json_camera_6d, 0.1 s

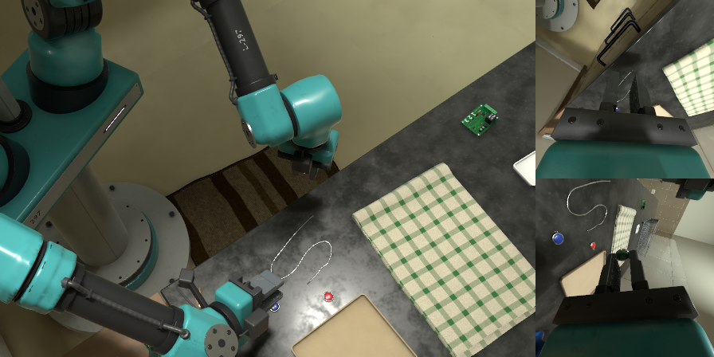R 4 177 986, 66 -39 64, 4 -83 -55, 18. L 71 -22 1113, 2 48 88, 95 26 -17, 20. Camera 1080, -2 -48 -88
{"right": {"position": [0.004, 0.177, 0.986], "rotation": [-0.753, -0.389, 0.531, 0.043, -0.834, -0.550], "gripper": 0.018}, "left": {"position": [0.071, -0.022, 1.113], "rotation": [0.310, -0.837, 0.452, 0.950, 0.262, -0.168], "gripper": 0.020}}

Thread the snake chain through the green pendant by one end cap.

{"right": {"position": [-0.006, 0.181, 0.978], "rotation": [-0.701, -0.492, 0.516, 0.039, -0.749, -0.661], "gripper": 0.000}, "left": {"position": [0.073, -0.007, 1.120], "rotation": [0.463, -0.782, 0.418, 0.886, 0.396, -0.240], "gripper": 0.020}}
